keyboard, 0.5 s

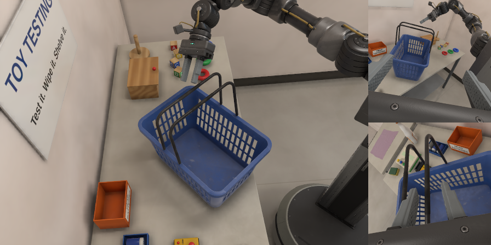R -25 669 693, -29 62 -73, -74 35 58, 36. L 523 499 219, -67 23 70, 72 -1 69, 110. Camera 1982, -5 79 61, 100 6 0

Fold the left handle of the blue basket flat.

R> a28 f4 s37 e6 l3
